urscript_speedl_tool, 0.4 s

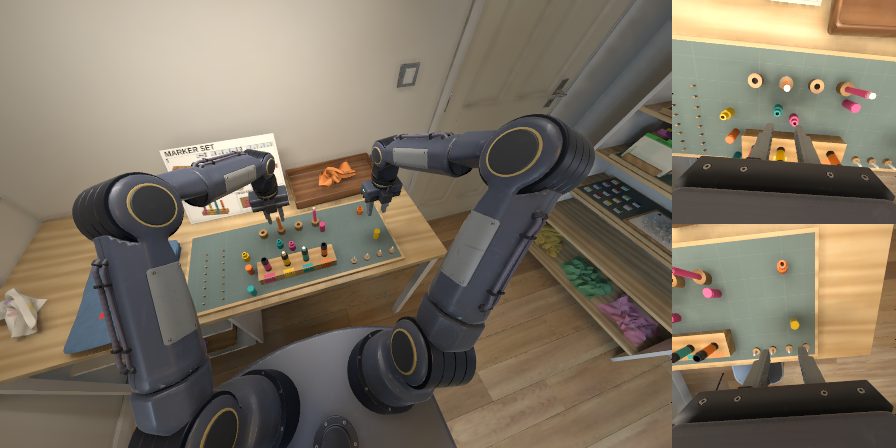R 133 557 487, 0 100 0, 96 0 28, 40. L -203 589 476, 0 100 -1, 96 0 29, 30. Base. Camera 758, 0 79 61, 100 0 0

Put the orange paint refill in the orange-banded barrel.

speedl(in_tool([0.000, 0.000, 0.000, 0.00, 0.00, 0.00]), a=5) # right
rq_move(163) # right
speedl(in_tool([0.113, -0.001, 0.047, 0.00, 0.00, 0.00]), a=5) # left
rq_move(186) # left
set_base([0.000, 0.000, 0.000])
